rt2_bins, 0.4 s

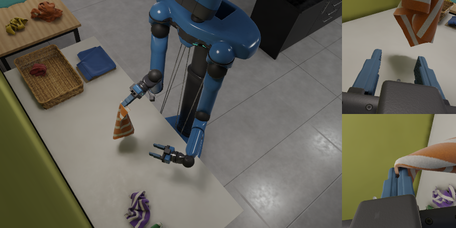R 537 -28 1285, 87 -15 -47, -49 -18 -85, 4. L 515 179 1002, 35 -92 -18, -94 -35 0, 52. Base. Camera 1088 695 2554, -45 -33 -83, -68 73 8

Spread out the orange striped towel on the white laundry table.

0 128 128 128 128 128 128 240 128 128 128 128 128 128 114 128 128 128
